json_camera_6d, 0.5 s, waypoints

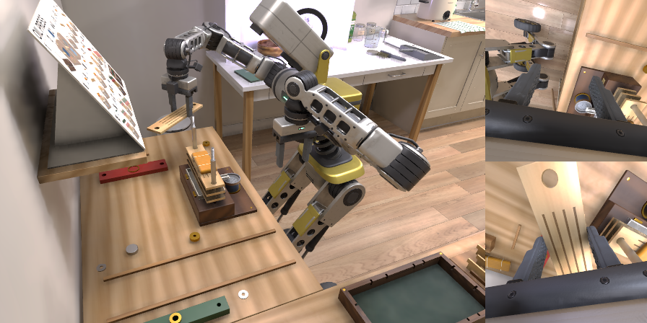R -208 -173 1189, -1 83 56, 88 28 -39, 55. L 134 -6 935, -1 83 56, -93 20 -31, 67. Base. Camera 1539, 2 -83 -56
{"right": {"position": [-0.208, -0.173, 1.189], "rotation": [0.478, -0.489, 0.729, 0.878, 0.280, -0.387], "gripper": 0.055}, "left": {"position": [0.134, -0.006, 0.935], "rotation": [0.370, 0.524, -0.767, -0.929, 0.196, -0.314], "gripper": 0.067}, "base": [0.000, 0.000, 0.000]}

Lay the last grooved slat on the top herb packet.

{"right": {"position": [-0.164, -0.179, 1.039], "rotation": [-0.014, -0.559, 0.829, 1.000, 0.006, 0.021], "gripper": 0.046}, "left": {"position": [0.134, -0.006, 0.935], "rotation": [0.370, 0.525, -0.766, -0.929, 0.196, -0.314], "gripper": 0.067}, "base": [0.000, 0.000, 0.000]}
